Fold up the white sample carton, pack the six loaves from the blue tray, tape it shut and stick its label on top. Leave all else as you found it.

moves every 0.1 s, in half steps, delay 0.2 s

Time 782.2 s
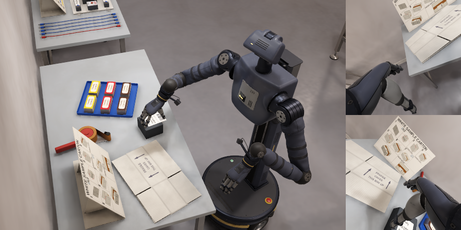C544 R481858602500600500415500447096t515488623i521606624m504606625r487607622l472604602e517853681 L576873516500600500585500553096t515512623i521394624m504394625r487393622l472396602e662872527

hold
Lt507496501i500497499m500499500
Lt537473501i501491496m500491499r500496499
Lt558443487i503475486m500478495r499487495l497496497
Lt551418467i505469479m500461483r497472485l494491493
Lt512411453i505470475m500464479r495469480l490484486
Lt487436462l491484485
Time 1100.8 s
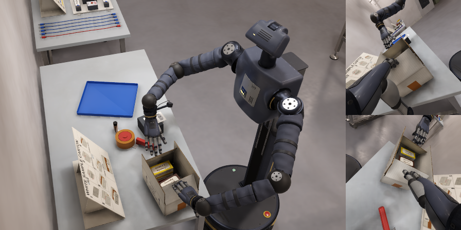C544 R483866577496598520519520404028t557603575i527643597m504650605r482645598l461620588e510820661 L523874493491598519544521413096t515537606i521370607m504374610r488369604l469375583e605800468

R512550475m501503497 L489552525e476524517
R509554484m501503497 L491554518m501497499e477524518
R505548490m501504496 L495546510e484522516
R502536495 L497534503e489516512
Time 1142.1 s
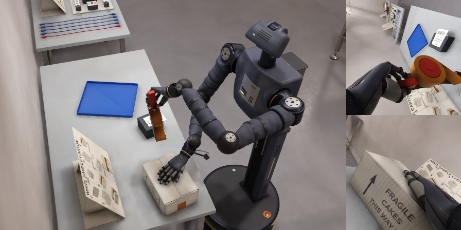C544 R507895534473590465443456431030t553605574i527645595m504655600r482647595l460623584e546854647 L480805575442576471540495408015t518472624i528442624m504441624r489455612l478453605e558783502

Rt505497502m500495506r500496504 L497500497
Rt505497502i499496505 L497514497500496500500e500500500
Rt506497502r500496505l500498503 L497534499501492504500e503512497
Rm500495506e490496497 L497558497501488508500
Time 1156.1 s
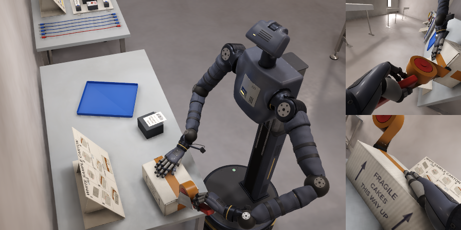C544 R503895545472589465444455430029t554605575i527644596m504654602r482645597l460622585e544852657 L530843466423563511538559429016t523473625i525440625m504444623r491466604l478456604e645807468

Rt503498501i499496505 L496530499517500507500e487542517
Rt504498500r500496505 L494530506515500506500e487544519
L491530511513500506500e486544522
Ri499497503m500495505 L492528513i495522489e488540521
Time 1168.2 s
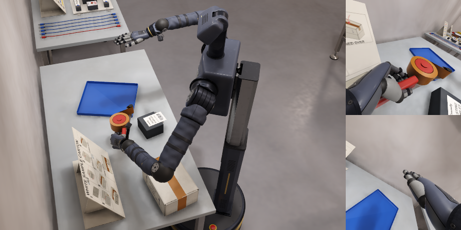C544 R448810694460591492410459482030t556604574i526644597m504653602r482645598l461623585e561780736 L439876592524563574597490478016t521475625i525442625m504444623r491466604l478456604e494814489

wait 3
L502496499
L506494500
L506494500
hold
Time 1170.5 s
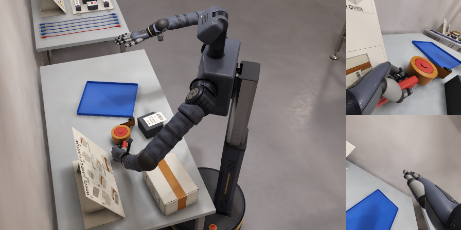C544 R448810694460591492410459482030t556604574i526644597m504653602r482645598l461623585e561780736 L438900589524562575597493475016t521474625i525442625m504444623r491466604l478456604e478811501

hold
hold
Lt496466488i494522490r501504495
L503502501500500500500t496483496i497511496r501502498l500499500
Lt499500500i500499500r500499500l500499500
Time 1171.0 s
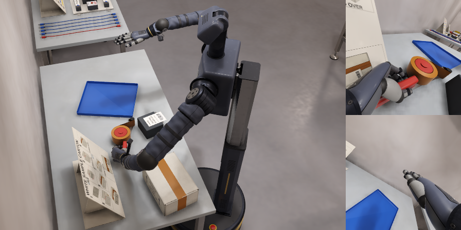C544 R448810694460591492410459482030t556604574i526644597m504653602r482645598l461623585e561779736 L438900589524562575597493475016t521474625i525442625m504444623r491466604l479456604e477811502

Lt499502500i500499500m500498500r500498500l500498501
Lt499503500i501498500m500497500r499497500l499497501
Lt499504499i501497499m500495500r499496501
L502502499t497506499i500490499m500490501r497482509l498482504
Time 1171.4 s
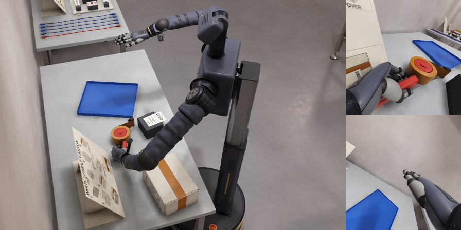C544 R448810694460591492410459482030t556604574i526644597m504653602r482645598l461623585e561779736 L438901589524563574597493475019t523476625i525440625m504444623r491465604l479456603e478811502

Lt495513499i500480500m500483502r496463514l497462505
Lt495511500i498481501m500482503r498464513l496460505
Lt496506500i497488500m500486501r499478508l496463500
Li496496500r500489503l495472496
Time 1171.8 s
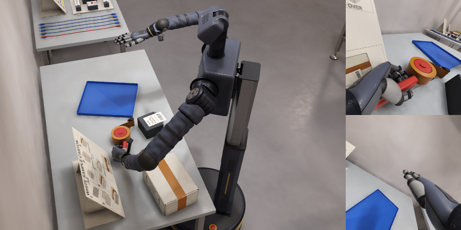C544 R448810693460591492410459482030t556604574i526644597m504653602r482645598l461623585e561779736 L439900589523562575597494475031t521481624i526434624m504436623r489456609l478450605e478811502

Li497500500m500496500r499494501l495475494
Lt499499500r499494502l494478494
Lr498494502l493484494
L501510497r498493502l493492497
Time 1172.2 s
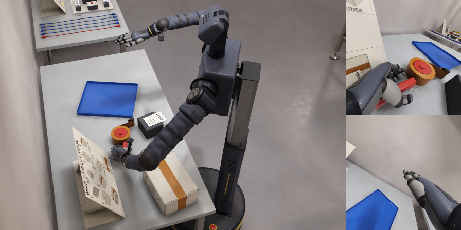C544 R448810694460591492410459482030t556604574i526644597m504653602r482645598l461623585e561779736 L439899589523562575597495475055t516489624i522418625m504419625r489423620l478415608e478811501

Lr497491502l493497499
Lr497490502l494501501
Lr496488502l494505503
Lr496488502l494507504
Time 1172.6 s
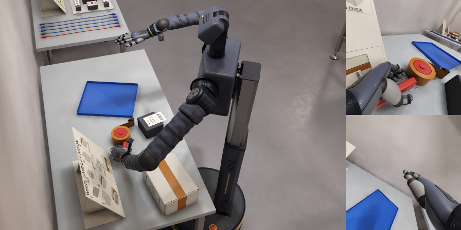C544 R448810693460591492410459482030t556604574i526644597m504653602r482645598l461623585e561779736 L439899589522562575597495475055t515488624i521419625m504418625r489424620l473393601e478811501

Lr495489502l495510505
Lr496490501l494512505
Lr496491501l494514506
Lr496492500l494515505
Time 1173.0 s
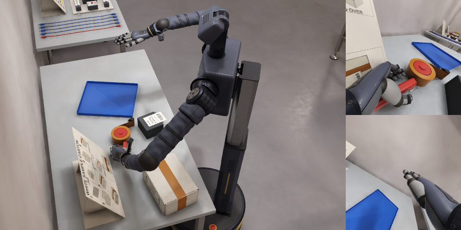C544 R448810694460591492410459482030t556604574i526644597m504653602r482645598l461623585e561779736 L438899589522562575597496475055t515488624i521419625m504418625r488418622l471395602e478811501

Ll494515505
Lr497496500l495515504
Lr497497500l495514503
L510512499r498499500l494514503
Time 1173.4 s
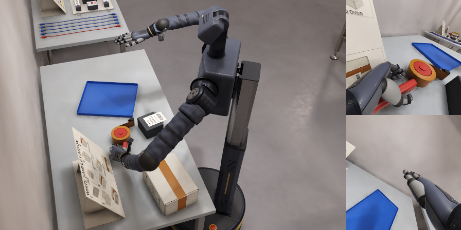C544 R448810694460591492410459482030t556604574i526644597m504653602r482645598l461623585e561779736 L437898589521562575597497475055t515488624i521419625m504418625r487414622l473406606e478811501

L508502499l493513503
L508486497r498501500l492511502
L506470498r499503500l492508501
L502462499r502505499l493503500
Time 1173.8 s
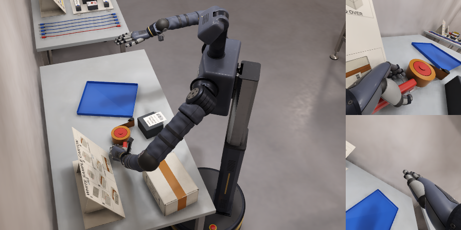C544 R448810694460591492410459482030t556604574i526644597m504653602r482645598l461623585e561779736 L438898589522563575597496475055t515488624i521419625m504418625r486412622l474419609e478811500

L500466500l501493499
L501478502r502503500l504491499
Lr501501500l505492499
Ll503496499
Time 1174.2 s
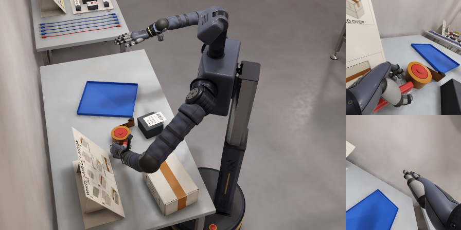C544 R448810693460591492410459482030t556604574i526644597m504653602r482645598l461623585e561779736 L439892589523562575597494475055t515488624i521419625m504418625r486416621l466425610e480808496

Ll503498500
hold
hold
hold
